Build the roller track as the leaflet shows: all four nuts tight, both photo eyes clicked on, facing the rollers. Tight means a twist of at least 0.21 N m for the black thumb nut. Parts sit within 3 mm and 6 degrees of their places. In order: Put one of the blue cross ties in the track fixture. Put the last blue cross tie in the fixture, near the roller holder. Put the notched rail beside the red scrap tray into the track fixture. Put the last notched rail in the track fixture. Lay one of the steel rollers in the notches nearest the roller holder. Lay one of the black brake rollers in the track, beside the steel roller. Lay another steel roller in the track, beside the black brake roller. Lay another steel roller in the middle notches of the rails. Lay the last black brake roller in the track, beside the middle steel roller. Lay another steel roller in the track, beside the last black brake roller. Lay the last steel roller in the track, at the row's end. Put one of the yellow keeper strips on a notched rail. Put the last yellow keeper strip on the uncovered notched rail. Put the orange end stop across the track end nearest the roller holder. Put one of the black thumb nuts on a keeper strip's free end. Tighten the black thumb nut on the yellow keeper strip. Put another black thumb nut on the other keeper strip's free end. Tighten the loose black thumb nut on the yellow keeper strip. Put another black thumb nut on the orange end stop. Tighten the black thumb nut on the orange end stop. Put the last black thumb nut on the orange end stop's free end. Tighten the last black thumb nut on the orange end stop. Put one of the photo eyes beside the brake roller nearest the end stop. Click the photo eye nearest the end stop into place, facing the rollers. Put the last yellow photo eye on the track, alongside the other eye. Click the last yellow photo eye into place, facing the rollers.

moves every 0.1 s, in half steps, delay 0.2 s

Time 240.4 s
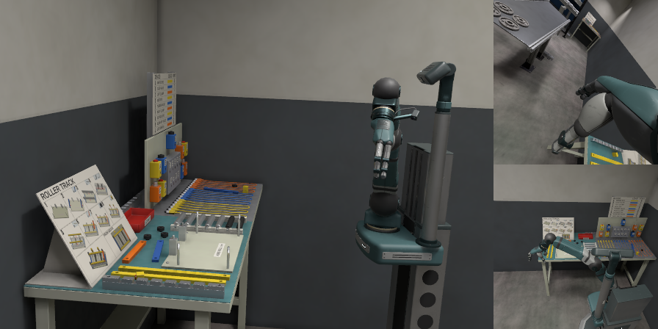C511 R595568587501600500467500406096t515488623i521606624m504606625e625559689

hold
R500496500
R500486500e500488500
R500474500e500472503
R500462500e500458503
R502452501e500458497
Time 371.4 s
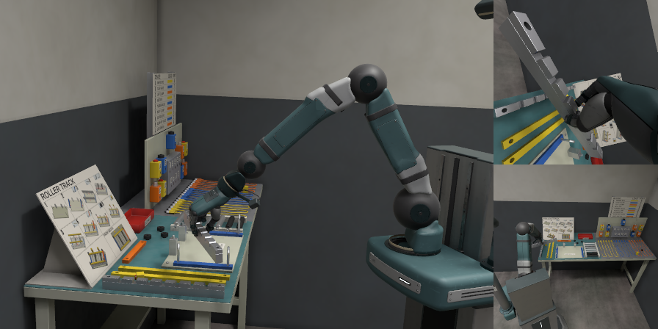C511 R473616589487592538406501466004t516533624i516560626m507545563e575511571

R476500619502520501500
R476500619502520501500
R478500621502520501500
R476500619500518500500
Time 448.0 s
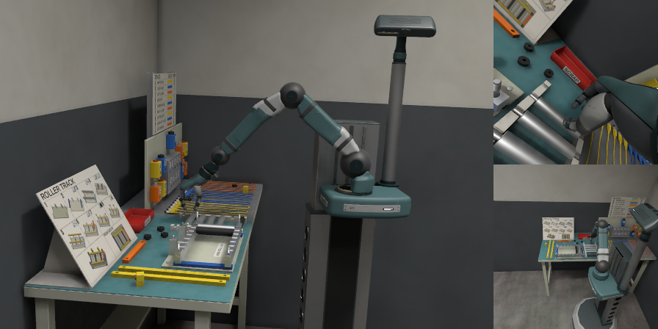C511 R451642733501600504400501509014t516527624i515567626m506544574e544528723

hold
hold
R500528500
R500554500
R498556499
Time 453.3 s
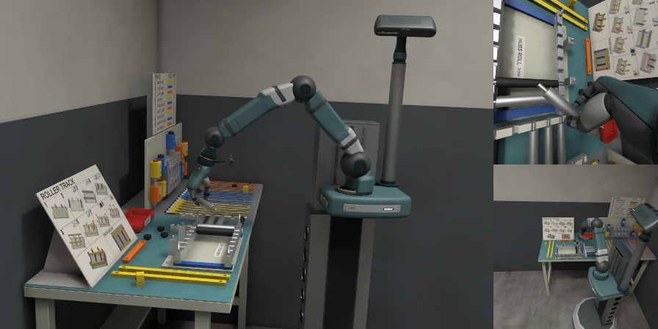C511 R465625700517591539427538443008t515531624i516563625m507545562e551522708

R524502445508464486500
R522500446508462486500
R522500446507462488500
R524500448507462488500
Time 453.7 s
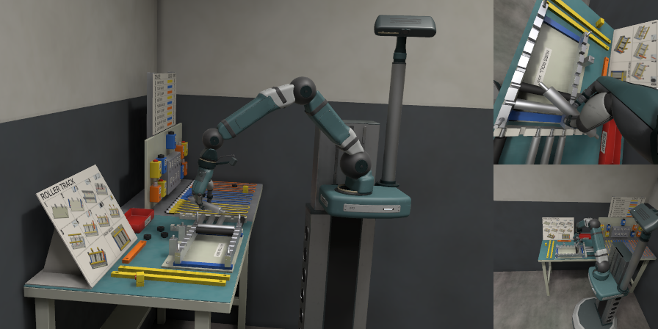C511 R470625690514587548448548429008t516531624i516563625m507545562e550523703

R524500448507462488500
R523502449506464487500
R519516457504470488500
R516530467505476491500
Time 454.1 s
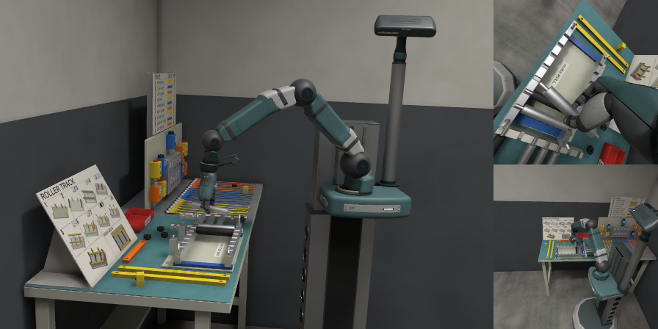C511 R474625679507583556474555421008t516531624i516563625m507545562e550525697

R511552480502484494500t501515495
R505564491
R501560498
R500544500500500500500
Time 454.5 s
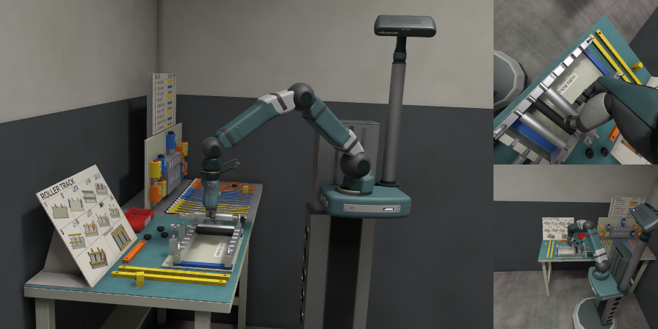C511 R477631672502581559492559420008t516531624i516563625m507545562e547528692

R500522500
hold
hold
hold
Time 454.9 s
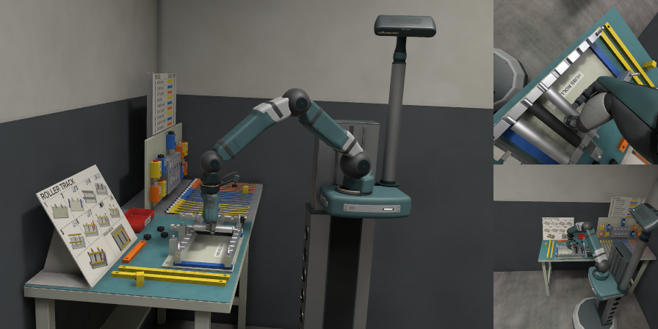C511 R477641672502581559493559420008t516531624i516563625m507545562e544533691

hold
R502504501500498500500
R502510501
R502514501499498502500
R500514500499498502500
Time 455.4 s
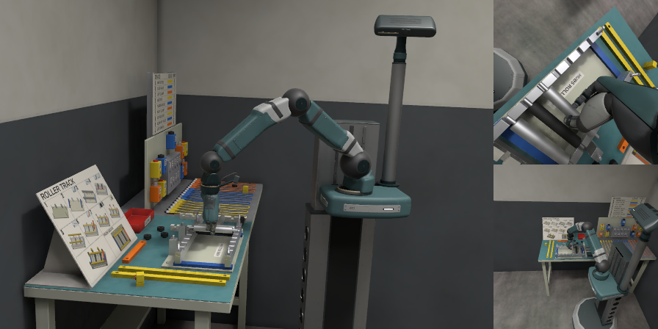C511 R477642672501581559493559420008t516531624i516563625m507545562e544532691

R502512501
R500512500500498500500
R500512500
R500512500
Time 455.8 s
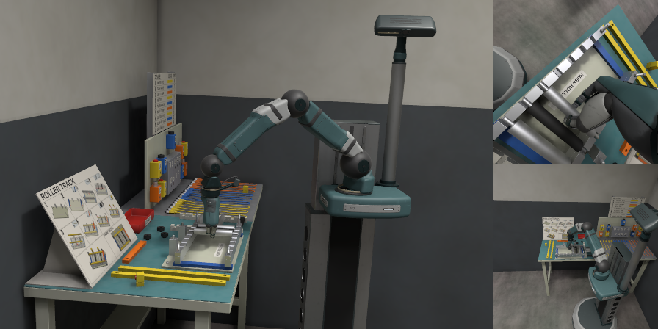C511 R477644673500581559494559419008t516531624i516563625m507545562e543533691

hold
R500502500
hold
hold
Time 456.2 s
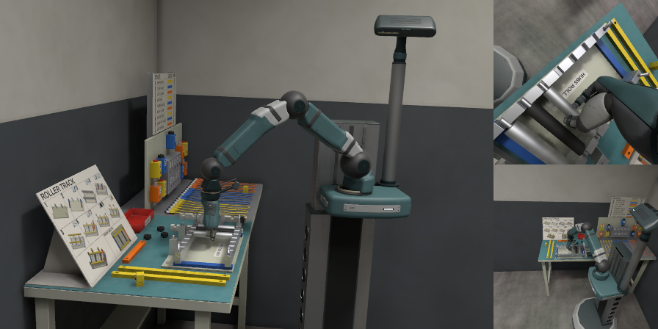C511 R477647673500581559494559419008t516531624i516563625m507545562e542535690

hold
Rt500508498i501492498
Rt500499500i500499500
Rt500498500i500502500
Rt500498500i500502500
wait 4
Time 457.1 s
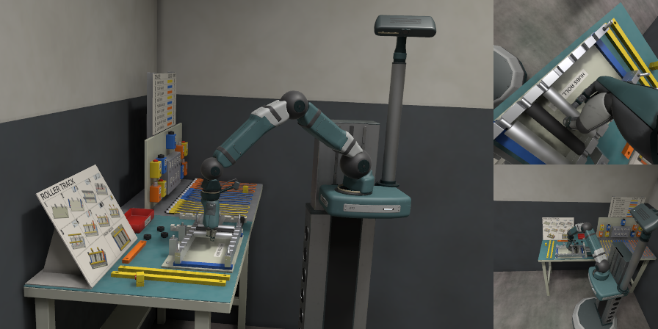C511 R477647672500581559494559419012t516528624i516566626m507545562e542535690

R501498498t500499500m500499505
R499494494m500498507
R501482493m500499508
R499468494500498500500
R500464497m500500505
R501470498m500500502
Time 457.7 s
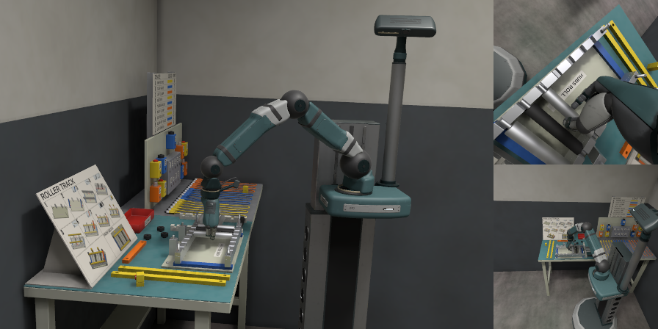C511 R477644671500581559494559419012t516528624i516566626m507543570e543534690

R500480500m499500502
R500490500
hold
hold
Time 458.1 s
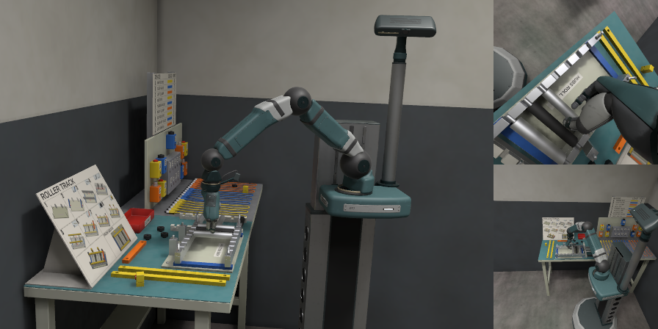C511 R477639671499581559495559419012t516528624i516566626m506543573e545531691

Rt499500500i499500500
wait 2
R500480500
R500458500500502500500
R498438506499506502500
R496434515498512503500
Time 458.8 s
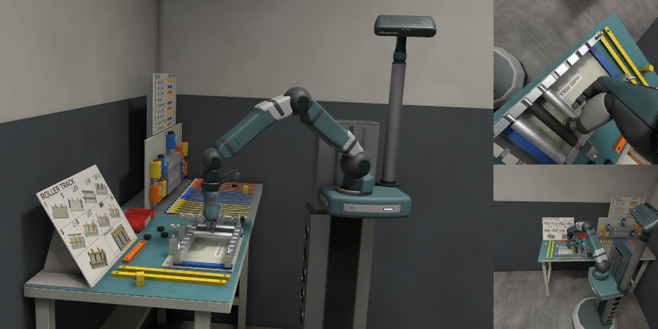C511 R477637671499581559495559419013t515528624i515566626m506543574e545531691

R491454531497522507500
R489480542495530509500
R486496550494536511500
R484498549493536512500
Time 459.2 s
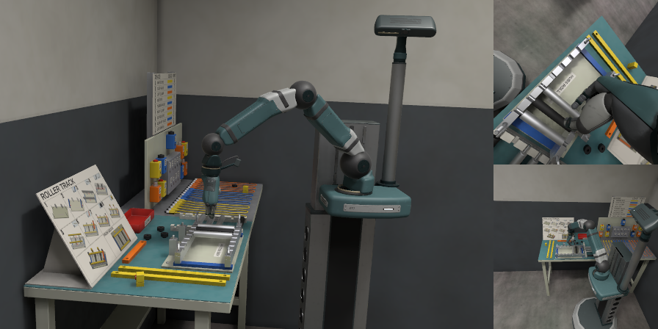C511 R476626674502582558486557419013t515528624i515566626m506543574e550525694

R486498550492536514500
R486498550492536514500
R484498552492538514500
R484500552493536512500
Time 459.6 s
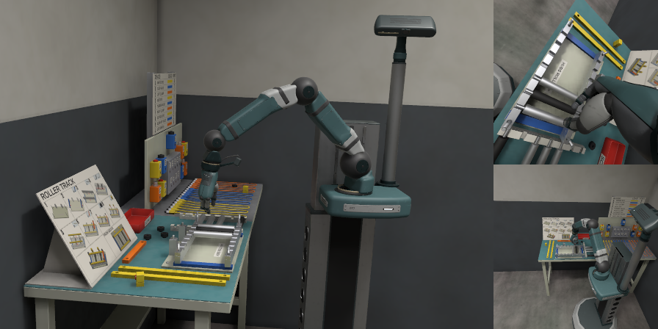C511 R474625684509585552462552423013t515528624i515566626m506543574e551522700

R486500553493536512500
R486498553492536514500
R487498554492536514500
R487498551490536512500
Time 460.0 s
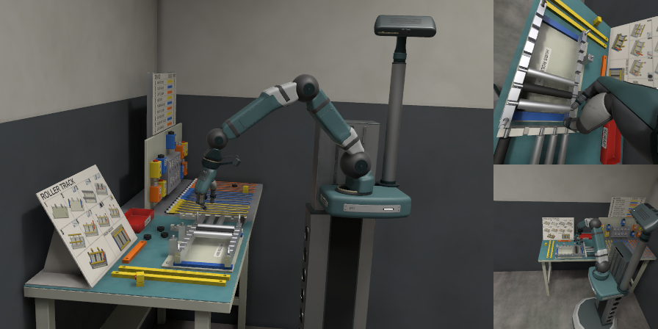C511 R471625694514588544439543434013t515528624i515566626m506543574e553520705

R487498551490536512500
R487498554492534514500
R487500554490534515500
R489498552489534514500
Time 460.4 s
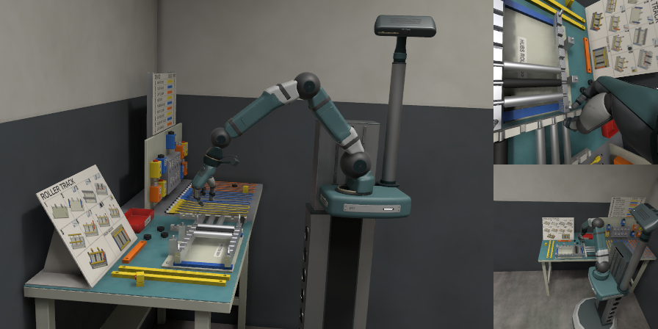C511 R468625704516593534420532450013t515528624i515566626m506543574e555519710

R489498552489534514500
R487498554489534514500
R489500555489534514500
R487500554489532514500
